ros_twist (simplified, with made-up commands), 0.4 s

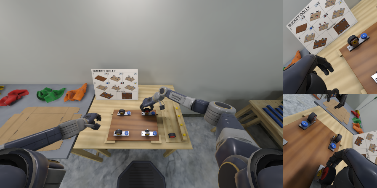R 523 -44 83, -1 1 -100, 0 100 1, 44, tips 14 16 124, 23 75 125, 6 76 125, -10 43 56, -22 42 51. L 381 302 138, 0 0 -100, -100 0 0, 42, tips 15 -18 124, 24 -75 125, 6 -76 125, -10 -40 66, -21 -40 59. Base. Head 0 49. Camera 112 1 757, 66 0 -75, 0 -100 0

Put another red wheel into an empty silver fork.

right_twist: {linear: {x: 0.000, y: 0.001, z: -0.044}, angular: {x: 0.00, y: 0.00, z: 0.00}}
right_gripper: {position: 0.029}
right_thumb: {thumb_x: 0.000, thumb_y: 0.000, thumb_z: 0.000}
right_index: {index_x: 0.000, index_y: 0.000, index_z: 0.000}
right_middle: {middle_x: 0.000, middle_y: 0.000, middle_z: 0.000}
right_ring: {ring_x: 0.000, ring_y: 0.000, ring_z: 0.000}
right_little: {little_x: 0.000, little_y: 0.000, little_z: 0.000}
left_twist: {linear: {x: 0.000, y: 0.000, z: 0.000}, angular: {x: 0.00, y: 0.00, z: 0.00}}
left_gripper: {position: 0.042}
left_thumb: {thumb_x: 0.000, thumb_y: 0.000, thumb_z: 0.000}
left_index: {index_x: 0.000, index_y: 0.000, index_z: 0.000}
left_middle: {middle_x: 0.000, middle_y: 0.000, middle_z: 0.000}
left_ring: {ring_x: 0.000, ring_y: 0.000, ring_z: 0.000}
left_little: {little_x: 0.000, little_y: 0.000, little_z: 0.000}
cmd_vel: {linear: {x: 0.000, y: 0.000}, angular: {z: 0.000}}
head: {pan: 0.00, tilt: 0.00}
